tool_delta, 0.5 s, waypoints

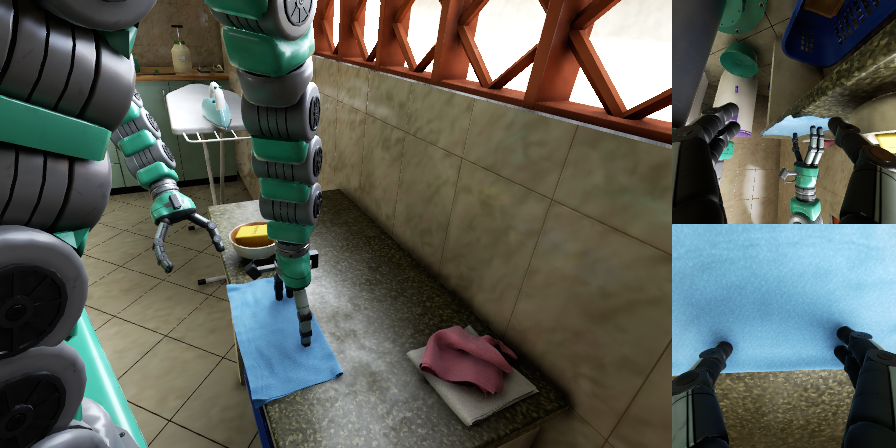R -61 495 544, 0 100 1, -39 -1 92, 116, tips 0 -67 145, 12 65 147, -12 65 146. L -294 461 684, 49 69 -53, 74 0 68, 99, tips 0 59 146, 12 -57 147, -12 -58 147. Camera 511, 2 48 88, 100 -4 0

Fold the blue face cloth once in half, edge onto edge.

R566499500500501500499t500500500i500500500m500500501 L500500500500500500501t500500500i500500500m500500500
